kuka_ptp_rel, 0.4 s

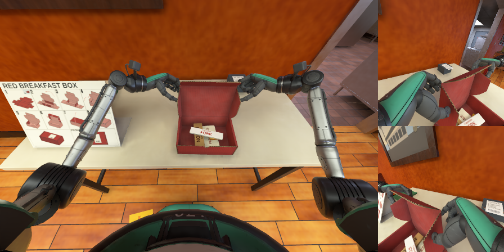R joints 27 30 1 91 83 -76 1, 536 -203 1018, -12 74 -66, 94 30 17, 30, tips 14 16 125, 15 77 125, 6 44 74, -10 40 66, -22 39 60. L joints 34 25 -20 95 76 -62 14, 541 46 1017, -16 -75 -64, -93 34 -17, 47, tips 15 -15 124, 21 -77 125, 4 -78 125, -13 -78 122, -27 -80 109. Torso joints 300. Base. Head 0 48. Camera 109 0 1348, 62 0 -79, 0 -100 0

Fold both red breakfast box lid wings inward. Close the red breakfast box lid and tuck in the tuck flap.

R: PTP_REL {A1 -13.34, A2 -2.45, A3 6.66, A4 12.47, A5 2.05, A6 6.83, A7 -11.11}
R: GRIP(28.6)
L: PTP_REL {A1 -12.38, A2 2.24, A3 2.74, A4 12.75, A5 -1.90, A6 10.31, A7 -8.31}
L: GRIP(46.1)
L: SET_thumb({thumb_x 1.0, thumb_y -0.6, thumb_z -0.2})
